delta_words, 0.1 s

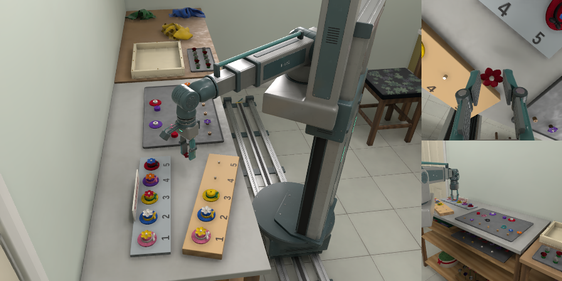R -86 836 1056, 0 100 0, -68 -1 73, 32. Base. Camera 944, 0 59 80, 100 0 0

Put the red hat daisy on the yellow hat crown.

R right 34 near 56 tipnear 1 cw 18 close 32 B500500500
